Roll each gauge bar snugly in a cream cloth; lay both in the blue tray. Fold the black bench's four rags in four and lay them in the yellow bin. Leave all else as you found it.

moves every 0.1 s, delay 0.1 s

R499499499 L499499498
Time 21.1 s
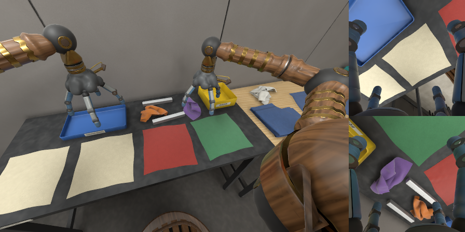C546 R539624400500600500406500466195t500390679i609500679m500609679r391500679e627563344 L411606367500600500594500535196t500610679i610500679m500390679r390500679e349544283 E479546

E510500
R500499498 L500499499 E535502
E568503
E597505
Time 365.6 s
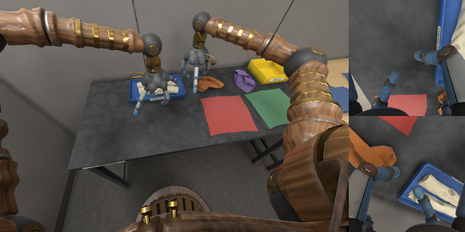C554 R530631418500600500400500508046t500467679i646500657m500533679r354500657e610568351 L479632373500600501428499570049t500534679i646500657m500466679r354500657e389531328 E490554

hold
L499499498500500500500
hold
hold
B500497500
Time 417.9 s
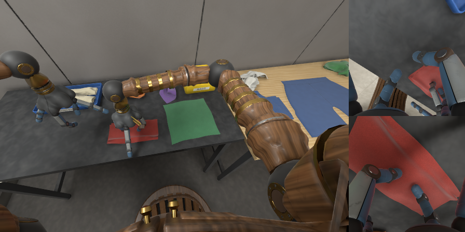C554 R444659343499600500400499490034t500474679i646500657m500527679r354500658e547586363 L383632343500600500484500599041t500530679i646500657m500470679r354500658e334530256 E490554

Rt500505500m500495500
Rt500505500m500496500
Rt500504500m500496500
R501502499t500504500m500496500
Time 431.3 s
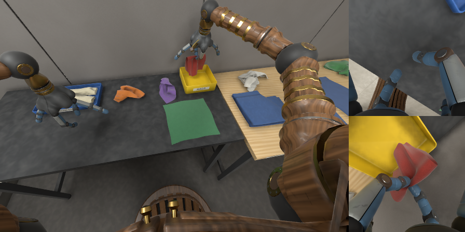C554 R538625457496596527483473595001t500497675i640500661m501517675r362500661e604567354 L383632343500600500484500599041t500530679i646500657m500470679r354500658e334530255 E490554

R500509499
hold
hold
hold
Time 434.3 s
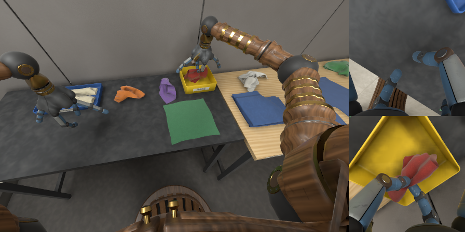C554 R541638443498599515483484597001t500497675i640500661m501517675r362500661e609575351 L383632343500600500484500599041t500530679i646500657m500470679r354500658e334530256 E490554

hold
hold
hold
hold
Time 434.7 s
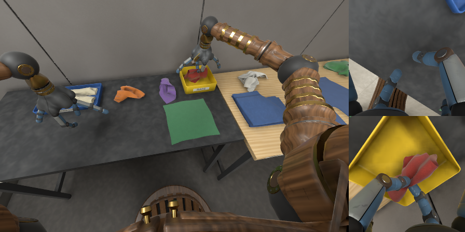C554 R541638443498599515483484597001t500497675i640500661m501517675r362500661e610575351 L383632343500600500484500599041t500530679i646500657m500470679r354500658e333530256 E490554

hold
hold
R501494498499500500500
R501488497498500500500e496490503
R501483496498500499500
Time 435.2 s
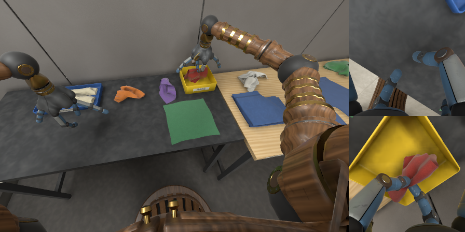C554 R541635442498599514483486598001t500497675i640500661m501517675r362500661e609572352 L383632343500600500484500599041t500530679i646500657m500470679r354500658e334530255 E490554

R501479495497500499500
R501476494496500500500
R502476492495500499500
R502476490496500499500
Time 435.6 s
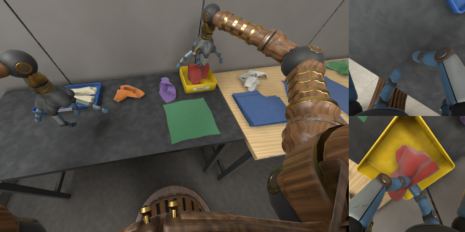C554 R541625440499600508483491598001t500496675i640500661m501517675r362500661e608566353 L383631343500600500484500599041t500530679i646500657m500470679r354500658e334529255 E490554

R502476489497500499500
R503476489496500500500e497486501
R503477488496501500500
R503479485496501499500
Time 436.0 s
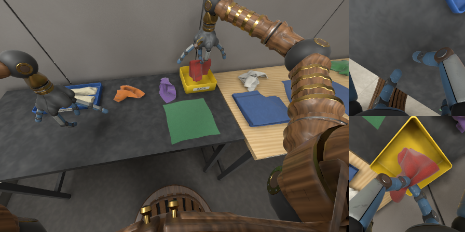C554 R542616435500600504483496599001t500496675i640500661m501517675r362500661e609561352 L383632343500600500484500599041t500530679i646500657m500470679r354500658e334530255 E490554

R504483482496500499500m499493497
R505486479
R505491476
R505495475e514500492
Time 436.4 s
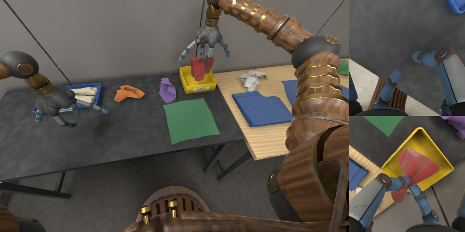C554 R543610427501600501483499599001t500497675i640500661m501517675r362500661e611559351 L383632343500600500484500599041t500530679i646500657m500470679r354500658e334530255 E490554

R505498475e513498492
R505500474e513501492
R505500474e514494490
R505501475e513486490
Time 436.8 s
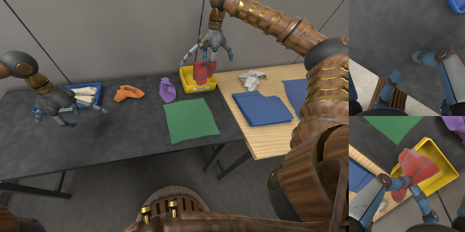C554 R545609416501600501483499599001t500497675i640500661m501517675r362500661e619558346 L383631343500600500484500599041t500530679i646500657m500470679r354500658e334530255 E490554

R505505475e513493490
R504510479
R504517484
R503522490
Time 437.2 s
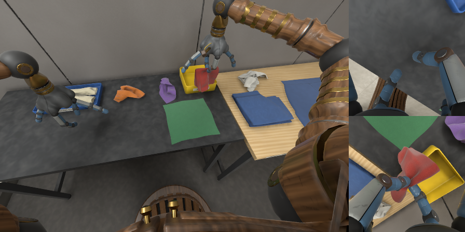C554 R547614406501600501483499599001t500497675i640500661m501517675r362500661e627557340 L382632343500600500484500599041t500530679i646500657m500470679r354500658e333530256 E490554

R502524495
R501521496e501511500
R501516497
R500511498
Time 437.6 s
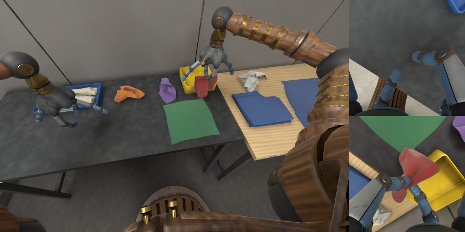C554 R547625404500600500483500599001t500497675i640500661m501517675r362500661e628563339 L382633343500600500484500599041t500530679i646500657m500470679r354500658e333530256 E490554

R500508498
R501504498
hold
hold
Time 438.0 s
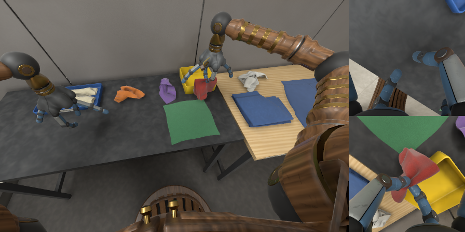C554 R547627404500600500483500599001t500497675i640500661m501517675r362500661e629564339 L383633343500600500484500599041t500530679i646500657m500470679r354500658e333530256 E490554

hold
hold
hold
hold
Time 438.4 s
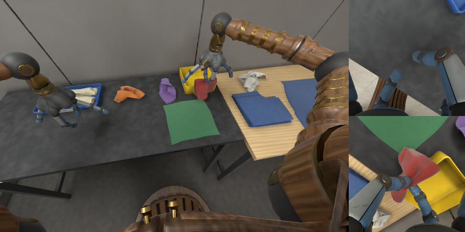C554 R547627404500600500483500599001t500497675i640500661m501517675r362500661e629564339 L382633343500600500484500599041t500530679i646500657m500470679r354500658e333530256 E490554

hold
hold
R500499499
hold
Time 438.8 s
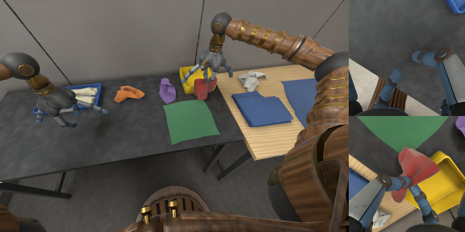C554 R547627404500600500483500599001t500497675i640500661m501517675r362500661e629564339 L382633343500600500484500599041t500530679i646500657m500470679r354500658e333530256 E490554

hold
R500500502
R500501505499500500500
R499503507
R498504510
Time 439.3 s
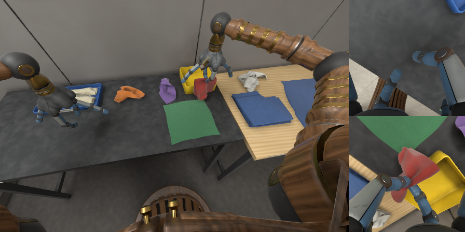C554 R547628406500600499483501599001t500497675i640500661m501517675r362500661e627565340 L382633343500600500484500599041t500530679i646500657m500470679r354500658e333530256 E490554

R498504512499500500500
R499504512
R498505512499500499500
R498504513
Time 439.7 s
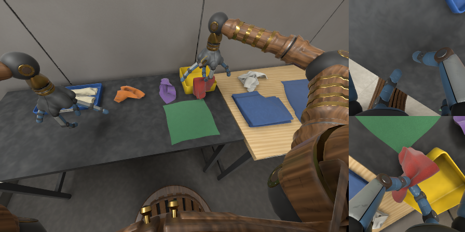C554 R546630411500600497483503599001t500497675i640500661m501517675r362500661e624566343 L383633343500600500484500599041t500530679i646500657m500470679r354500658e333530256 E490554

R498504513500500500500
R498504512499500500500
R498505512
R498505512
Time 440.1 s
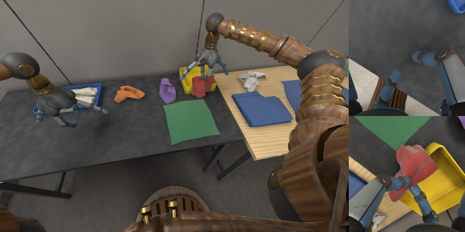C554 R545632417501600495483505598001t500497675i640500661m501517675r362500661e617568347 L383633343500600500484500599041t500530679i646500657m500470679r354500658e333530256 E490554

R498505512499500500500
R498505513
R498505513
R498504512500500499500
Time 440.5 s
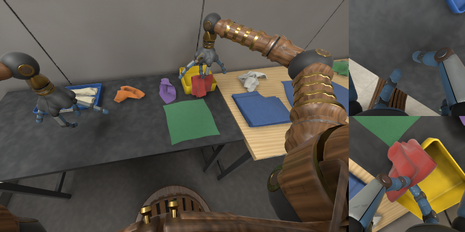C554 R544635423501600493483507598001t500497675i640500661m501517675r362500661e612569350 L383633343500600500484500599041t500530679i646500657m500470679r354500658e333530256 E490554

R498504512499500499500
R499504512e484498509
R499505512500500500500
R498503513500500500500
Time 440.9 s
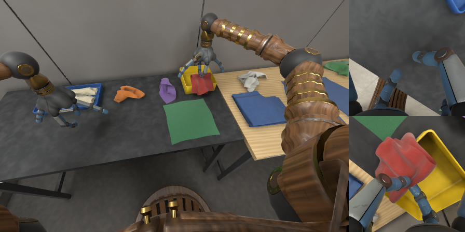C554 R543636428502600492483509598001t500497675i640500661m501517675r362500661e608567353 L383631343500600500484500599041t500530679i646500657m500470679r354500658e334529255 E490554

R498503513
R498505512499500500500 L500500499499500500500
R498504510
R499503508
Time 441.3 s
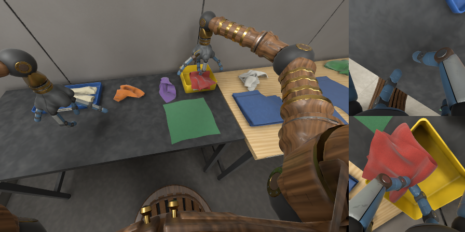C554 R542637435502599490483510598001t500497675i640500661m501517675r362500661e600568356 L382630343500600500484500599041t500530679i646500657m500470679r354500658e334529255 E490554

R500502505 L501499499
R501501503
R500500501
R500500500
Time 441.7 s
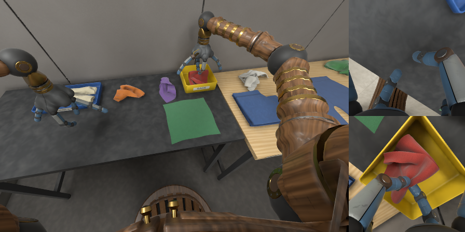C554 R542638438502599490483510598001t500497675i640500661m501517675r362500661e598568357 L382630343500600500484500599041t500530679i646500657m500470679r354500658e334529255 E490554

hold
hold
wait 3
R500501501
R500503503
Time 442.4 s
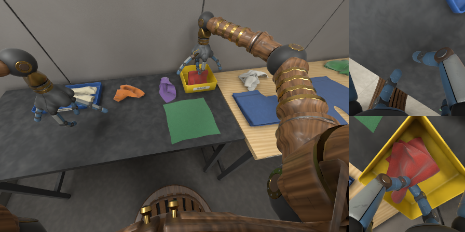C554 R542638438502600490483510598001t500497675i640500661m501517675r362500661e598568357 L382630343500600500484500599041t500530679i646500657m500470679r354500658e334529256 E490554

R500505505501500500500
R499506507502500500500
R499507508502500500500
R500507509503500500500
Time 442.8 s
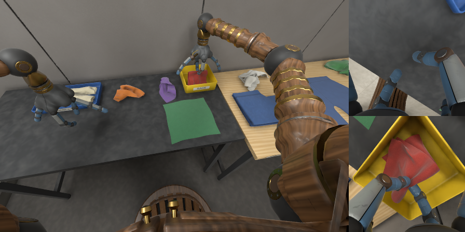C554 R541641441502600491483509598001t500497675i640500661m501517675r362500661e596570358 L382630343500600500484500599041t500530679i646500657m500470679r354500658e334529255 E490554

R499507509503500501500
R498507509503500501500e490503503
R499508509e488503503
R499508509503500500500e489504503
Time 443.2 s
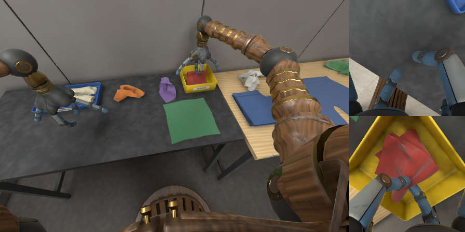C554 R540645445501600495483506598001t500497675i640500661m501517675r362500661e593572359 L382631343500600500484500599041t500530679i646500657m500470679r354500658e334529256 E490554

R499509508e489504503
R499507508503500501500e490504504
R499506508
R500504506502500500500
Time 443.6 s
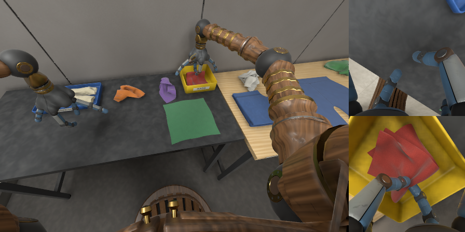C554 R540649450501600498483502599001t500497675i640500661m501517675r362500661e589573360 L383631343500600500484500599041t500530679i646500657m500470679r354500658e334529256 E490554

R500503504502500500500
R500502502
hold
hold
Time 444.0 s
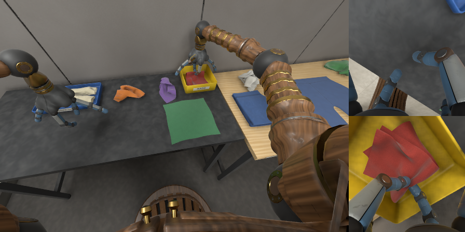C554 R539651452501600500483501599001t500497675i640500661m501517675r362500661e588574360 L382631343500600500484500599041t500530679i646500657m500470679r354500658e334529256 E490554

hold
hold
Rt500477505i506500497m499506504r492500496
Rt500472505m499508505
R501498499t500473505m499509505
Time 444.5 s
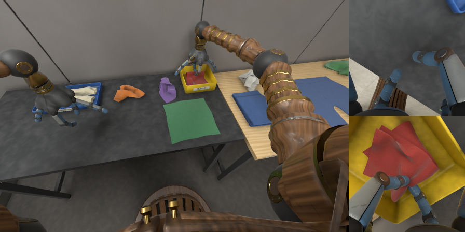C554 R539651452501600500483500599013t500486677i645500658m500519677r355500658e588574360 L382631343500600500484500599041t500530679i646500657m500470679r354500658e334529256 E490554

Rt500494501m500503501
Rt500504499m500500499
Rt500507499
R501498499
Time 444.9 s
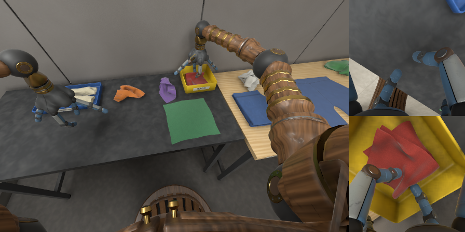C554 R539651452501600500483500599030t500475679i646500658m500524679r354500657e588574360 L383631343500600500484500599041t500530679i646500657m500470679r354500658e334529256 E490554

hold
R500498499
hold
R501498498
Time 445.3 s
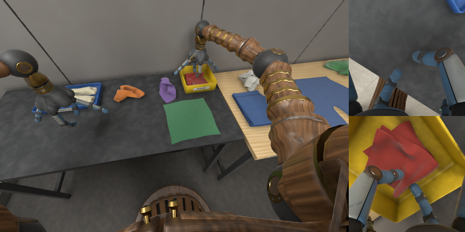C554 R539650452501600500483500599028t500476679i646500658m500524679r354500657e588574360 L382631343500600500484500599041t500530679i646500657m500470679r354500658e334529256 E490554

hold
R501498499
R501498499
R501498499
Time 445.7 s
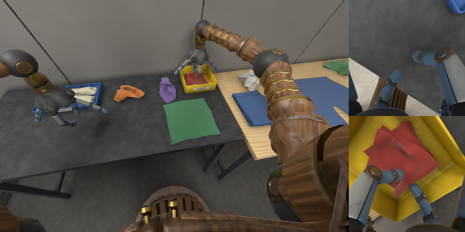C554 R539650452501600500483500599028t500476679i646500658m500524679r354500657e589574360 L382631343500600500484500599041t500530679i646500657m500470679r354500658e334529256 E490554

hold
hold
R500494499t500497500m500503500
R500489499t500494500m500506500
R501484499
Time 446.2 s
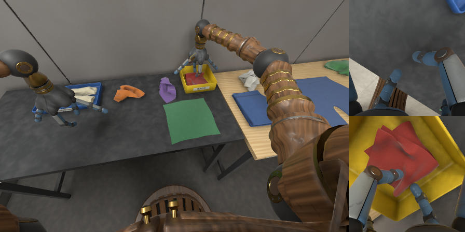C554 R539648452501600500483500599031t500475679i646500658m500525679r354500657e589572360 L382631343500600500484500599041t500530679i646500657m500470679r354500658e334529256 E490554

R501481498
R501478496
R503477494
R504478490e507487498
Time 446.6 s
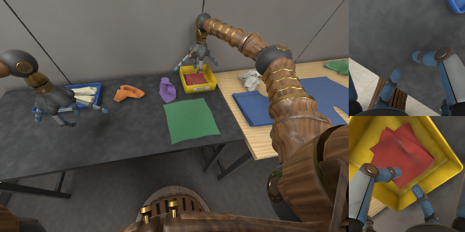C554 R539641452501600500483500599039t500470679i646500658m500530679r354500657e590570360 L383631343500600500484500599041t500530679i646500657m500470679r354500658e334529256 E490554

R505481486e510488497
R506483483
R507485481
R507485481
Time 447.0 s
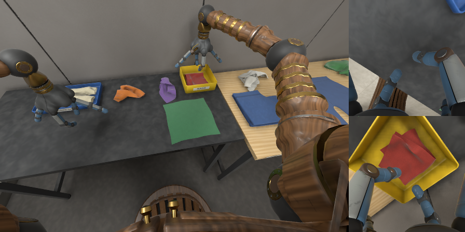C554 R541632446501600500483500599040t500470679i646500658m500530679r354500657e599564357 L382631343500600500484500599041t500530679i646500657m500470679r354500658e334529256 E490554

R506485482
R505487484
R505489487
R503492490
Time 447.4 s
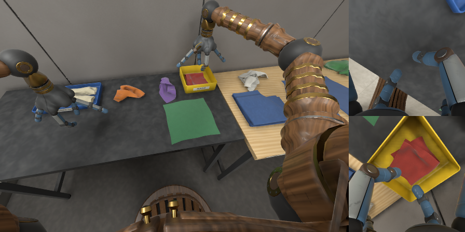C554 R543626439501600501483500599040t500470679i646500658m500530679r354500657e605562354 L382631343500600500484500599041t500530679i646500657m500470679r354500658e334529256 E490554

R502495493
R502497496
hold
hold
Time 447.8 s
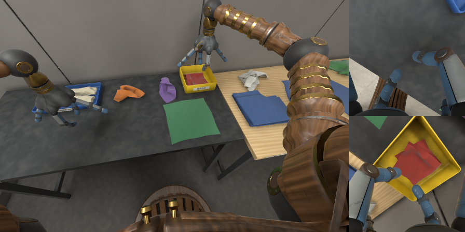C554 R544624436501600500483500599040t500470679i646500658m500530679r354500657e607561353 L382631343500600500484500599041t500530679i646500657m500470679r354500658e334529256 E490554

hold
hold
hold
R500500499
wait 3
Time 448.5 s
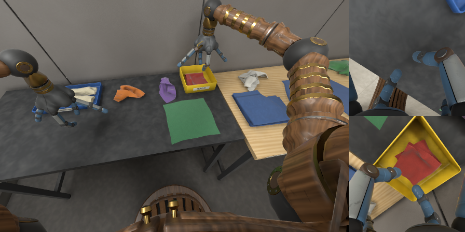C554 R544624436501600500483500599040t500470679i646500658m500530679r354500657e607561353 L382631343500600500484500599041t500530679i646500657m500470679r354500658e334529256 E490554

R501500498500497500500
R500501497501494500500
R500502496501490500500e500501500
R500503496501487500500e499500501
